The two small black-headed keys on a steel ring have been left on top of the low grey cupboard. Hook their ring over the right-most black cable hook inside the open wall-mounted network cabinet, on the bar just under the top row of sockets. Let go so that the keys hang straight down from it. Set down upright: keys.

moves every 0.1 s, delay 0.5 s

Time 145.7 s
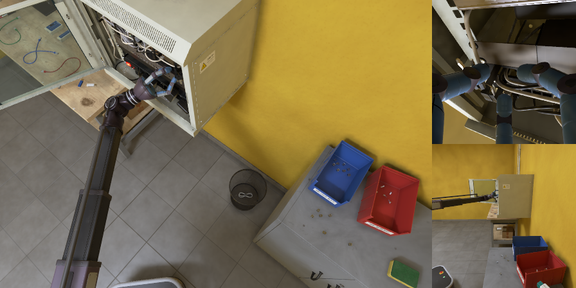C564 R455699417586465538449433554033t500475647i521512646m479513646e402720369

R475504487t500498500i503502500m497501500
R467505477498500502500t500497500
R462506469498500502500t500498500
R459505464497500502500t500496500i504502500m496502500
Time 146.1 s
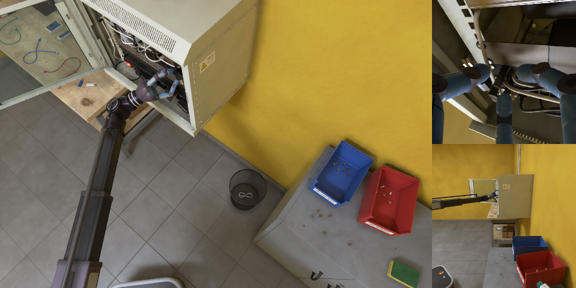C564 R457699415586465538449433554033t500475647i521512646m479513646e403720367

R462504464
R473503474
hold
R495501496500500500500
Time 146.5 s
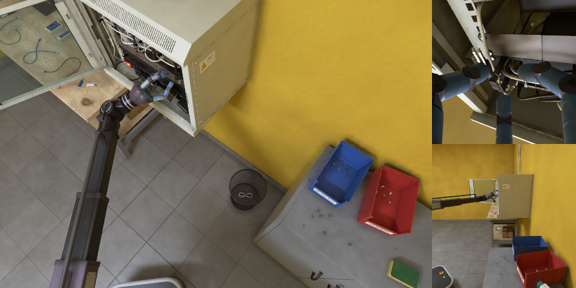C564 R450700412586466538449433554037t500473647i523513646m477513646e397721363

hold
hold
hold
hold
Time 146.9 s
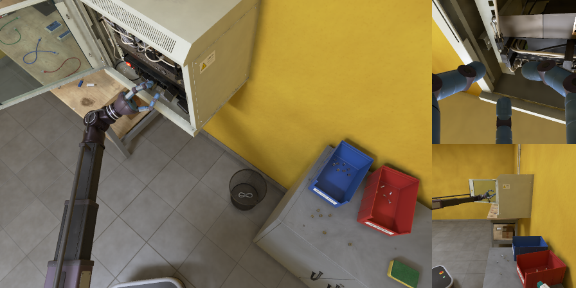C564 R438701401586469539451434556045t500470647i526515646m474515646e386720352

hold
hold
hold
hold
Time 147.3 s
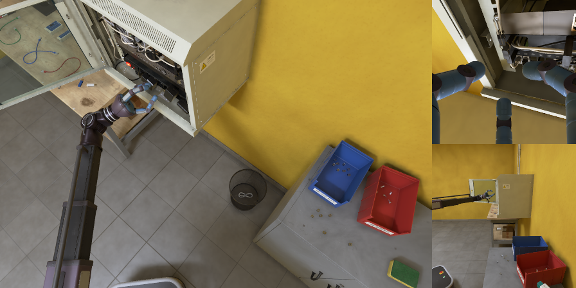C564 R437702400586469539450434556045t500469647i526515646m473515646e385721351

hold
hold
hold
hold
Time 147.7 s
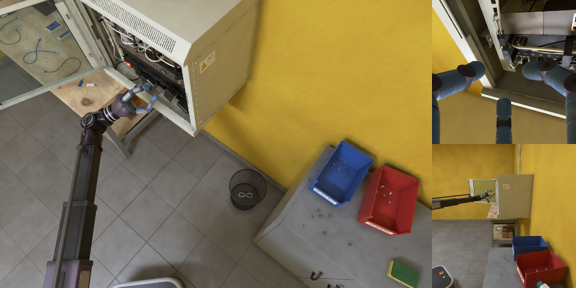C564 R437702400586469539450434556045t500469647i526515646m473515646e385721351

done
